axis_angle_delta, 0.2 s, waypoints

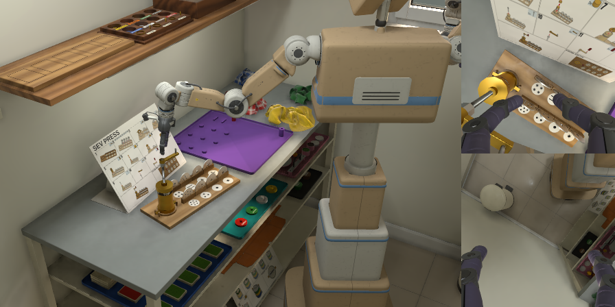R 361 -388 417, 0 0 -100, 0 100 0, 126, tips 0 -74 146, 0 74 147. L -44 775 240, 4 12 -99, 100 -6 3, 38, tips 0 27 146, 0 -27 147. Base. Camera -1754 487 1285, 85 2 -53, 2 -100 0

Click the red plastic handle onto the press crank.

right position: 0.0 0.0 0.0; rotation: 1.00 -0.01 -0.03 0.1; index: 0.0 0.0 0.0
left position: 4.9 -1.8 -2.8; rotation: 0.58 -0.31 -0.75 6.0; gripper: 3.7; thumb: 0.0 0.0 0.0; index: 0.0 0.0 0.0
base: 0.0 0.0 0.0
